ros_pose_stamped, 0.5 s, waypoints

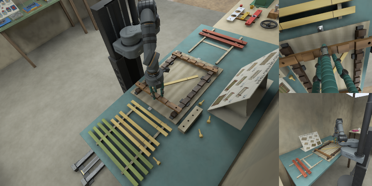R 445 -181 53, 0 1 -100, -86 -51 0, 43. Base. Camera 898 -584 869, -53 33 -78, 70 69 -18
pose: {position: {x: 0.4453, y: -0.1815, z: 0.0532}, orientation: {x: -0.868, y: 0.497, z: 0.005, w: 0.003}}
gripper: {position: 0.0434}
base: {forward: 0.0000, left: 0.0000, turn_left: 0.000}

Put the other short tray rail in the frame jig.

pose: {position: {x: 0.4460, y: -0.1799, z: 0.0420}, orientation: {x: -0.868, y: 0.497, z: 0.001, w: -0.002}}
gripper: {position: 0.0336}
base: {forward: 0.0000, left: -0.0002, turn_left: 0.000}
